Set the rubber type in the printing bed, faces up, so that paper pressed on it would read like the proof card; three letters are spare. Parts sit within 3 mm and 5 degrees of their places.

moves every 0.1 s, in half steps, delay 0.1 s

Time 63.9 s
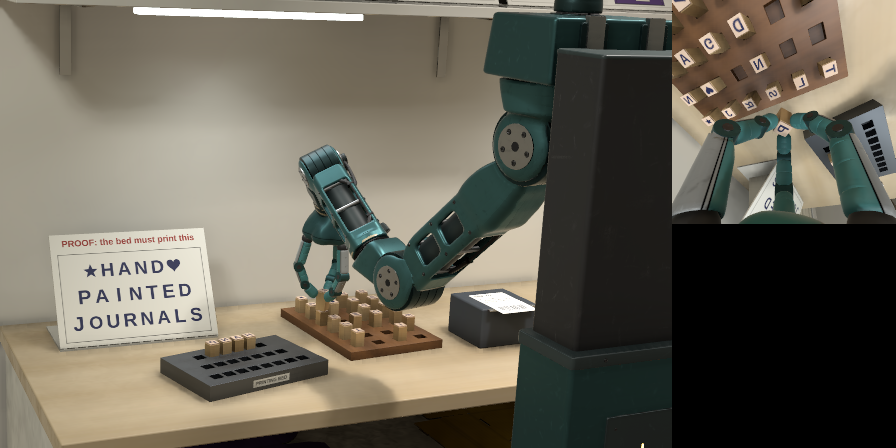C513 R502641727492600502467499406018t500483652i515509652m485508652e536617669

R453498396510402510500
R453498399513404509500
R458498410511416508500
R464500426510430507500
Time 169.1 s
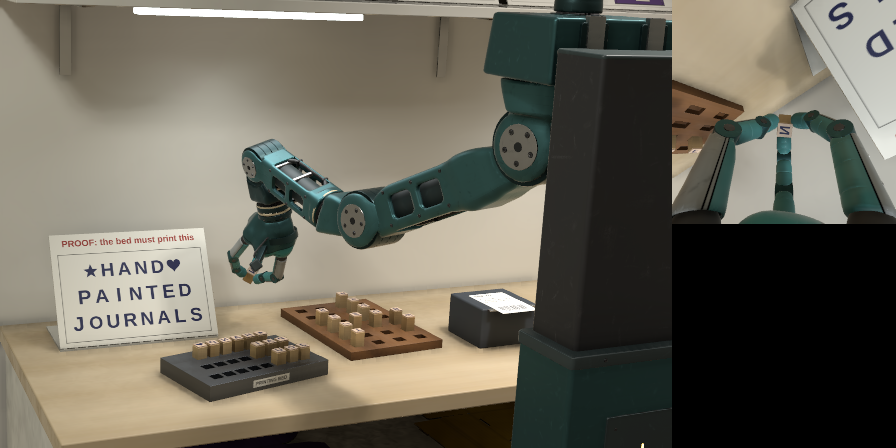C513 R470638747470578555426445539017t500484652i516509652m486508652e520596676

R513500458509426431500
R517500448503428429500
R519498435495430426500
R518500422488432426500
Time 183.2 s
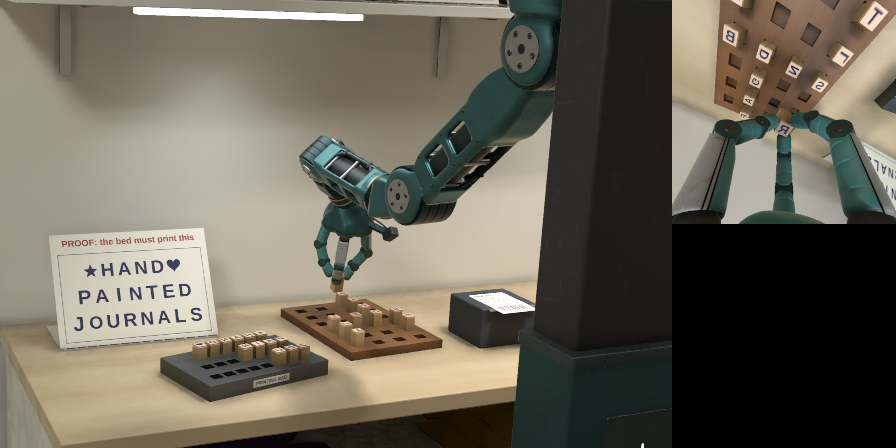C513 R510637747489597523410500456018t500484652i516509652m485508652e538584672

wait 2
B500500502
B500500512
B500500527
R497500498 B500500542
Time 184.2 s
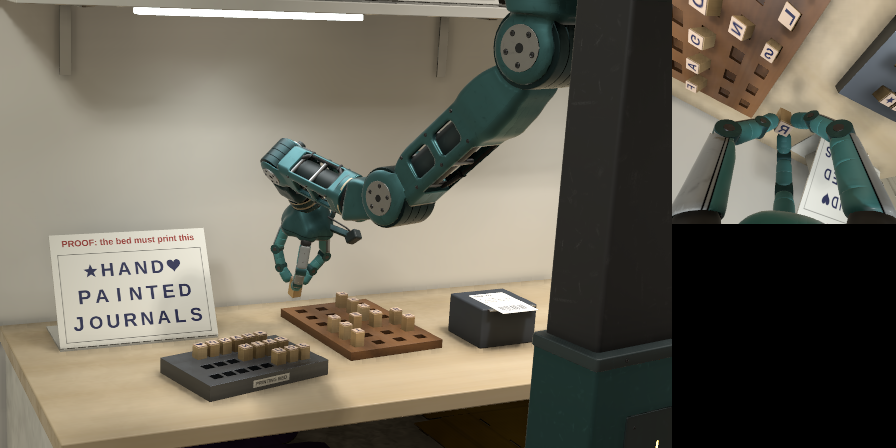C513 R487637733485597521418500443018t500484652i516509652m485508652e528584664

B500500574
B500500572
B500500566
B500500556
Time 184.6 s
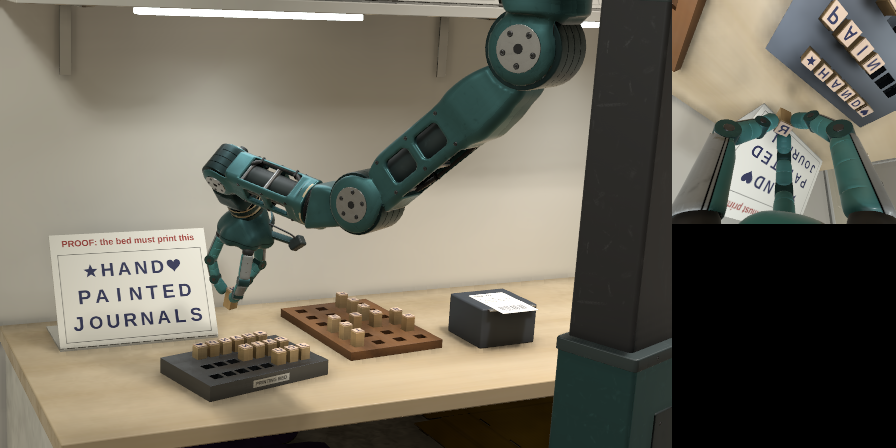C513 R461637709481597517433500425018t500484652i516509652m485508652e516584651

R502500501 B500500544
B500500531
R502500504 B500500516
R504500505
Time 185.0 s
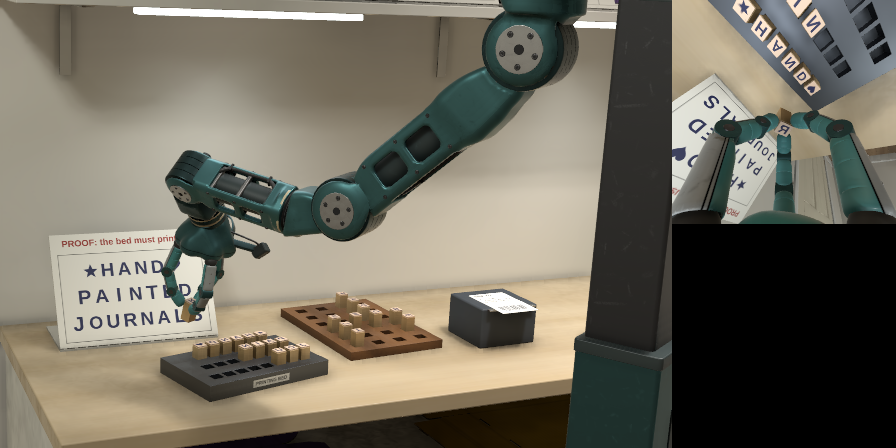C513 R448637691479597514444500417018t500484652i516509652m485508652e510584641

R502500504
hold
hold
hold
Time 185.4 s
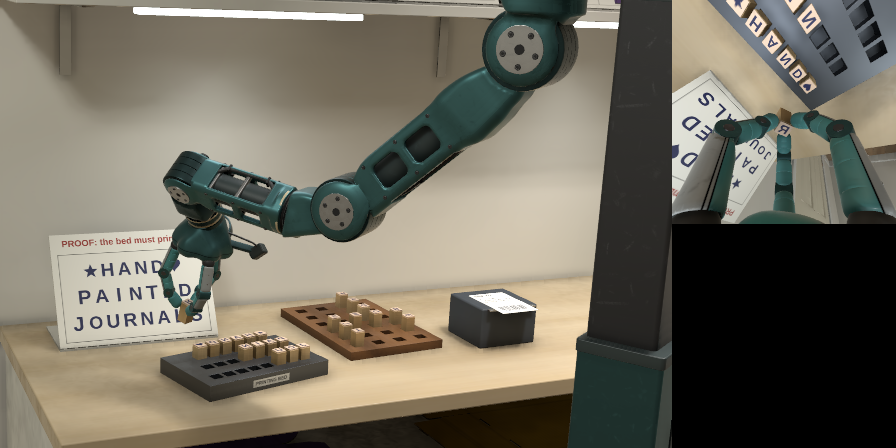C513 R448637691479597514445500417018t500484652i516509652m485508652e510584641

R504500498497510500500
R507500497496524502500
R509500497492542504500
R512498496489560509500
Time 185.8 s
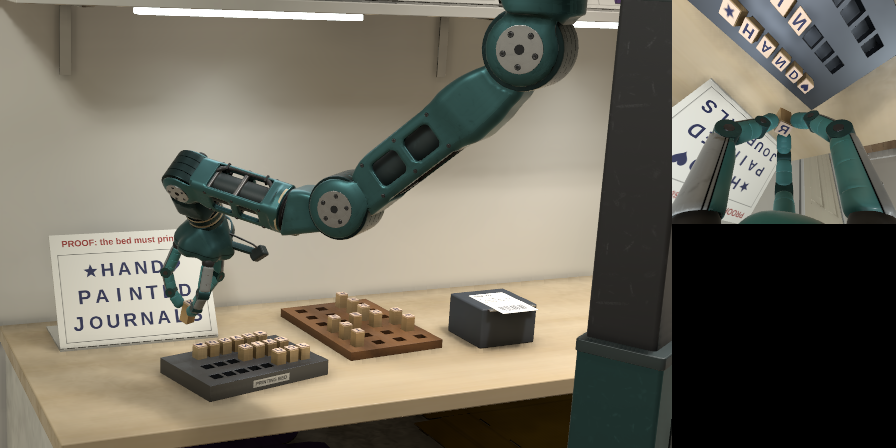C513 R449637691479597514438498421018t500484652i516509652m485508652e510583641

R507498500489578516500
R499500504488588524500t500505498i493496497m507496497
R491500513487590532500m508495496
R485500519488588538500t500506497i492495496
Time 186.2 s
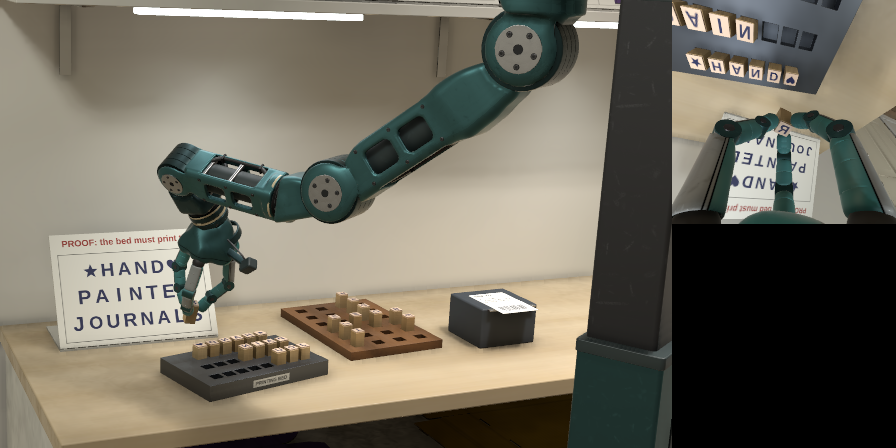C513 R449637691475595519406480472018t500484652i516509652m486508652e507578645

R487500518487588540500
R490498515485588539500
R499500512482588536500t500505498
R507498505477588533500
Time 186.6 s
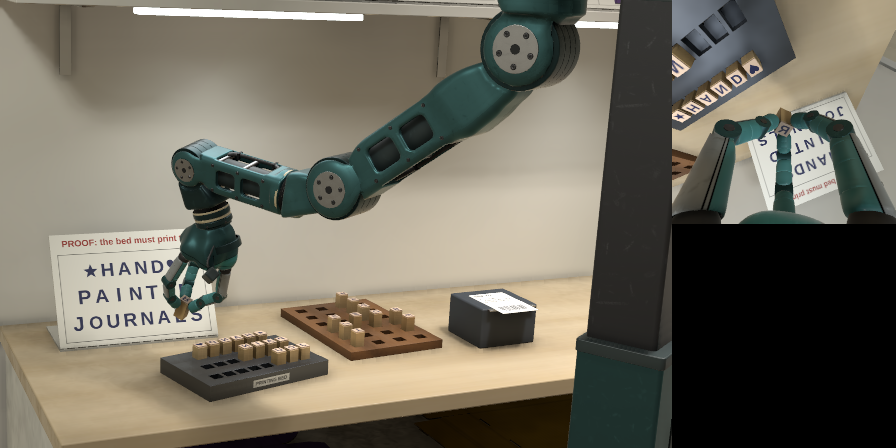C513 R446637695464588531418455535017t500484652i516509652m486508652e509578649

R517498497473590528500
R527498489471590524500
R539500479467590519500
R551502472465590515500
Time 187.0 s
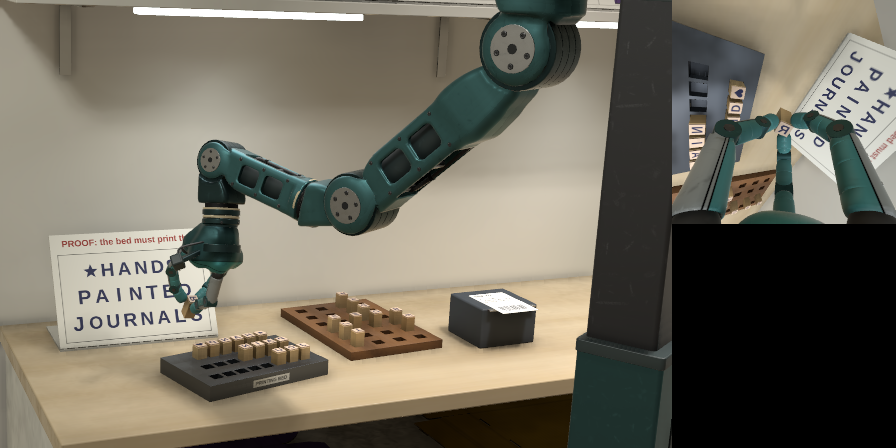C513 R450637694468588536461453580017t500484652i516509652m486508652e515584650

R565502463463590508500
R580504456464590502500
R588508451471590497500
R591510454476590493500
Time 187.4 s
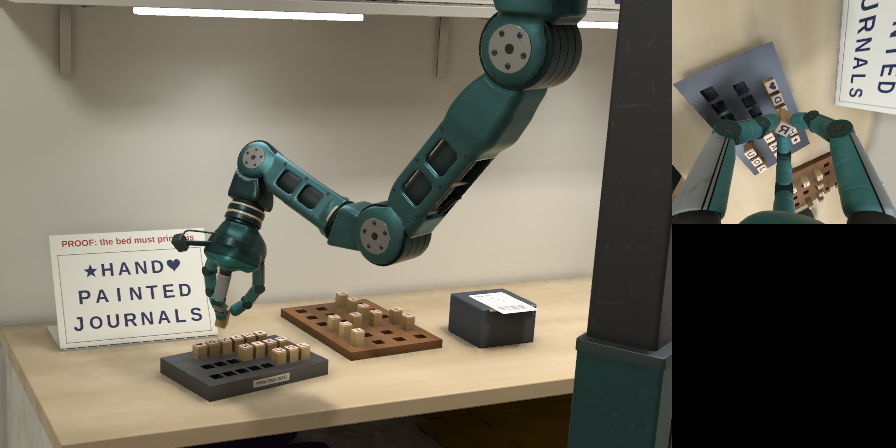C513 R466638685487595527532478592017t500484652i516509652m486508652e527594647

R575510462485580494500
R553510473492564497500
R530512485497542498500
R515516493500522497500
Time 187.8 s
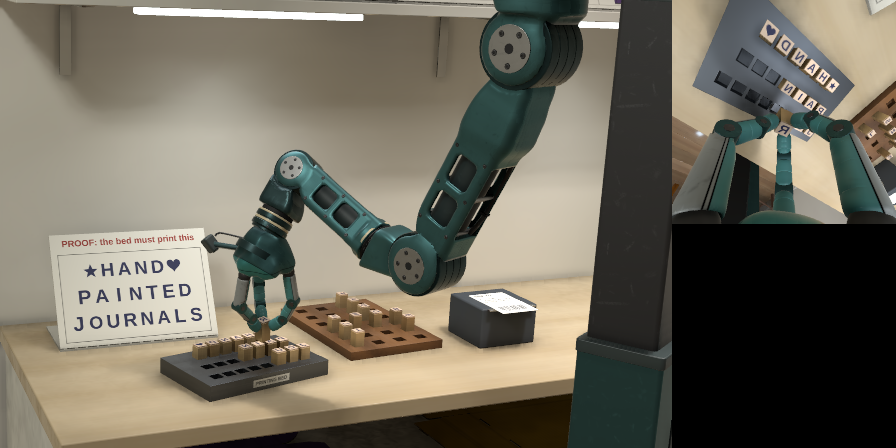C513 R480639678501598520572485568017t500484652i516509652m486508652e539602638

R504514498501510498500t500504499i493496497m507496497
R500510500t500503499i495497498m505497498
R500506500500500500500
hold
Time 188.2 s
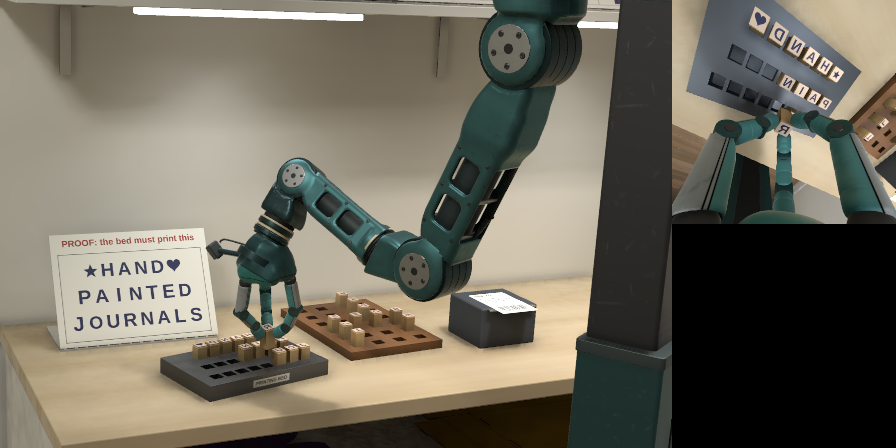C513 R481642677505598520579484560018t500484652i516509652m486508652e541603636

Rm506497497
hold
hold
R500506500
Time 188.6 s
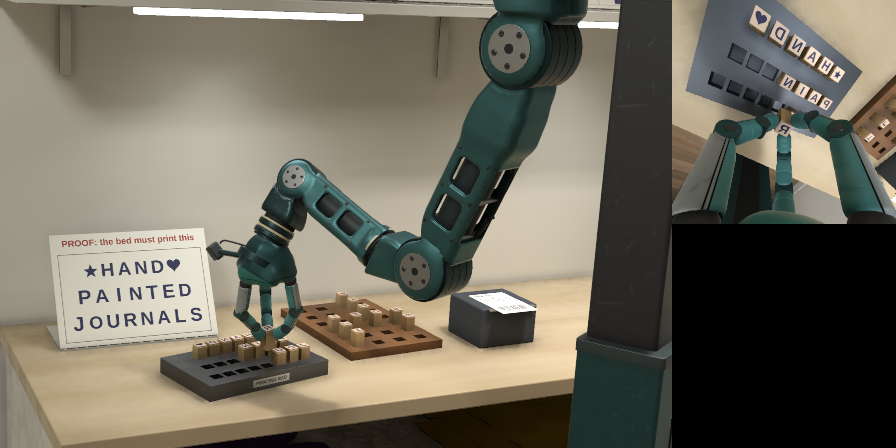C513 R482642677504598520578484560018t500484652i516509652m486508652e541603636

R500514500
R500522500
R500524500
R501522498
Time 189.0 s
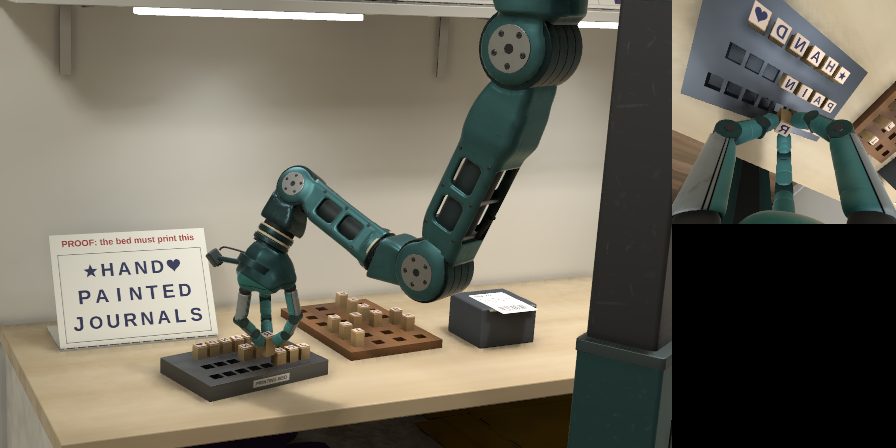C513 R482646677505598519578484560018t500484652i516509652m486508652e542603636

R500518500
R500512497
R500506497
R499504494
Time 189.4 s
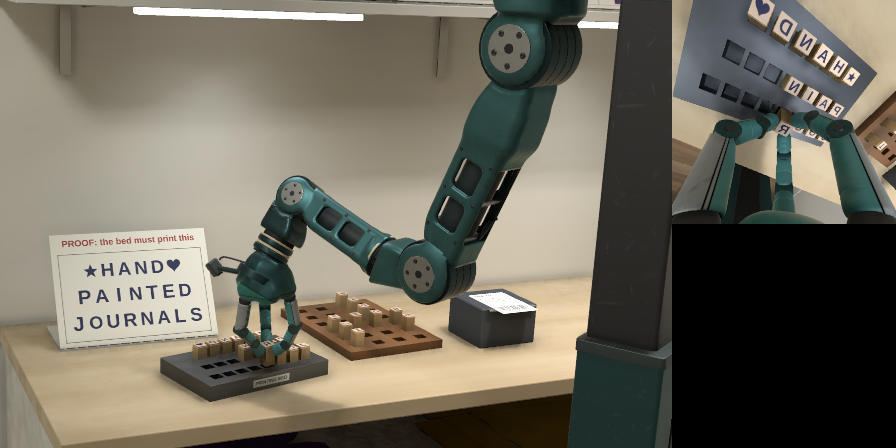C513 R482649677505598520578484560018t500484652i516509652m486508652e543604635

R499504494499500502500
R501506498496500502500
R500506503493500500500
R500504503
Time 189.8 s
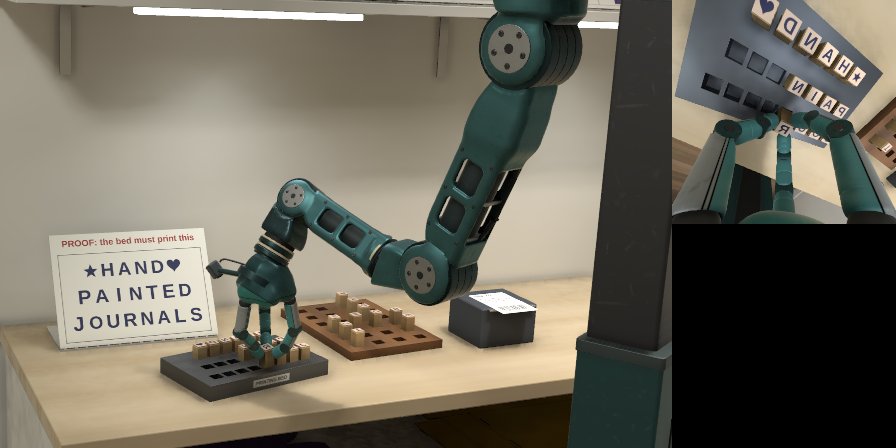C513 R482650676504598518579486560018t500484652i516509652m486508652e543604635

R500502500497500500500
hold
hold
hold
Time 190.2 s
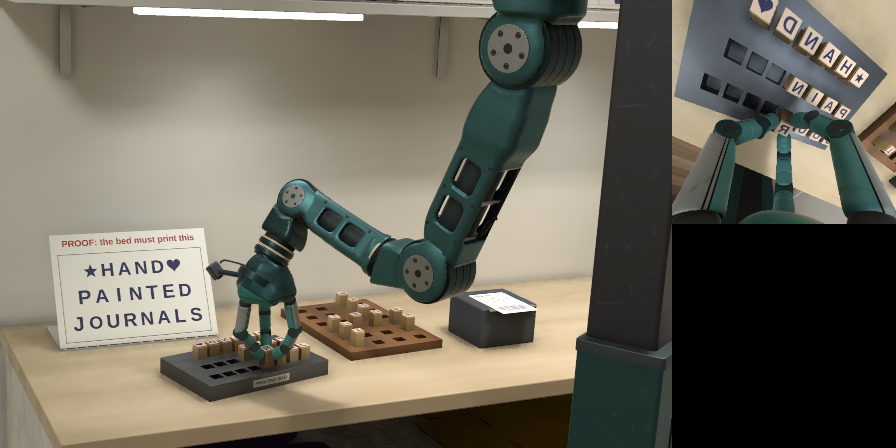C513 R482651676504599516579487560018t500484652i516509652m486508652e543604636

R500500500
R500502503496500499500
R501506506487500501500
R501510508482500502500
